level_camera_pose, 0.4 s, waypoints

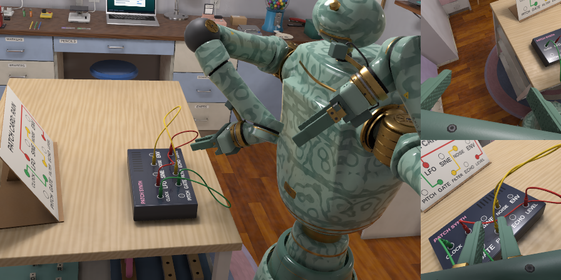R 30 636 1143, -80 49 34, 39 0 92, 21. L 207 377 755, -68 73 1, 29 26 92, 110. Base. Camera 1604, 5 48 88, 99 -10 0
R508659536420549534539500592021 L552594439432573501529526592110 B500500500

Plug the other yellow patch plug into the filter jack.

R510645534419548534540501592097
